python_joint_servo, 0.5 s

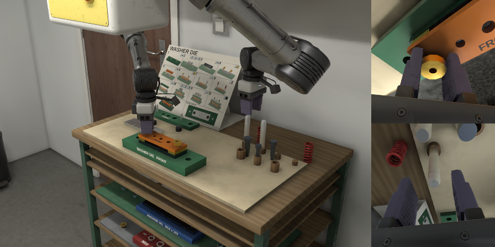R joints 37 39 -68 104 48 -84 -31, 421 -187 163, 0 0 -100, -100 1 0, 44. L joints 55 17 -131 117 33 -70 -104, 176 68 95, 0 0 -100, -75 -66 0, 27. Torso joints 591. Base. Camera -620 -875 635, 66 64 -39, 69 -73 -1
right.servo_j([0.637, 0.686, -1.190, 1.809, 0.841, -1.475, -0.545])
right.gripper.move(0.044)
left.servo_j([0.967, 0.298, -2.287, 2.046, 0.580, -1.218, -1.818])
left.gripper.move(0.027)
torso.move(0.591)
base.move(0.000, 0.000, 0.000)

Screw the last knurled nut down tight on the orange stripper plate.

right.servo_j([0.637, 0.686, -1.190, 1.809, 0.841, -1.474, -0.545])
left.servo_j([1.128, 0.128, -2.498, 2.045, 0.604, -1.071, -2.645])
left.gripper.move(0.017)
